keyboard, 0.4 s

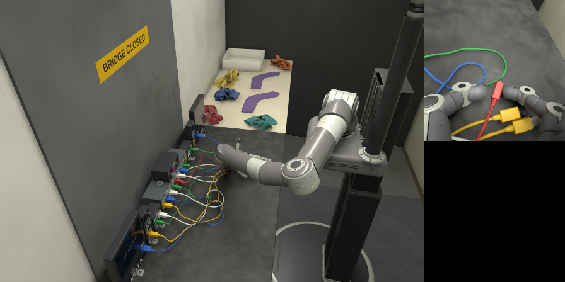R 132 1037 1258, 39 68 62, 89 -12 -43, 22, tips 0 -23 157, 30 125 157, 0 22 161, -30 125 157. Camera 1047, -2 58 82, 100 3 0

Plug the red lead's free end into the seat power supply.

> a8 w5 e2 z2
